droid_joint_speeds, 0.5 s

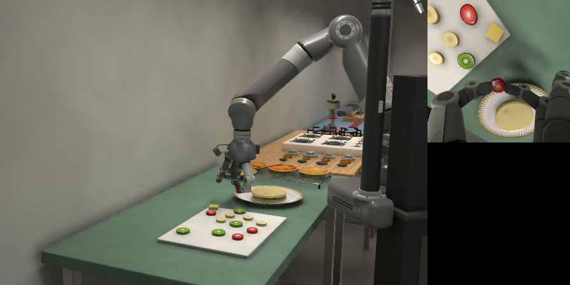R joints -30 21 33 115 -32 55 54, 315 402 66, 2 1 -100, 100 8 2, 21, tips 0 -24 158, 30 118 163, 0 20 160, -30 117 164. Torso joints 666. Base. Camera -1219 970 510, 94 -29 -17, -29 -96 1

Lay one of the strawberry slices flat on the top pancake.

[0.45, -0.15, -0.09, 0.15, 0.15, -0.09, -0.55, 0.88, 0.000, 0.000, 0.000, 0.000, 0.000, 0.000, 0.000, 0.000, 0.000, 0.000, 0.000, 0.000, 0.000, 0.000, 0.000, 0.000]
